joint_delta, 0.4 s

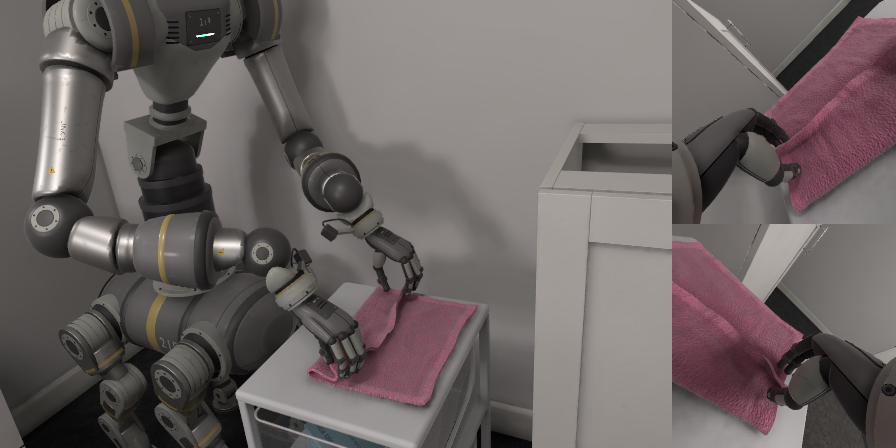R joints 32 37 -36 94 15 -51 37, 599 -228 653, 0 0 -100, 100 4 0, 28, tips 13 19 105, 18 60 106, 3 60 105, -11 60 102, -24 61 92. L joints 34 7 -44 89 -14 -68 50, 578 3 652, 0 0 -100, -100 -4 0, 27, tips 13 -20 104, 17 -60 105, 3 -59 105, -10 -60 102, -23 -60 92. Torso joints 186. Camera 1005 -783 1152, -53 76 -37, 84 53 -12

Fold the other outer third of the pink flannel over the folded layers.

R577484482456542477473501t500499500i500500500m500499500r500500500l500500500 L559483522461539491466501t500501500m500500500r500500500l500498500
